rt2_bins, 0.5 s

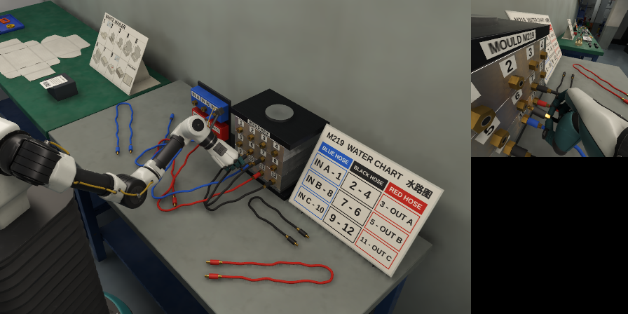R 583 -481 951, 48 -18 -86, -35 -94 0, 0, tips 18 37 106, 19 57 108, 6 45 62, -10 43 56, -22 42 51. Base. Camera -530 -1052 2010, 68 36 -64, 47 -88 1

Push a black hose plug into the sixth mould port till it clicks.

0 130 128 128 128 128 128 255 128 128 128 128 128 128 128 128 128 128 128 128 128 128 128 128 128 128
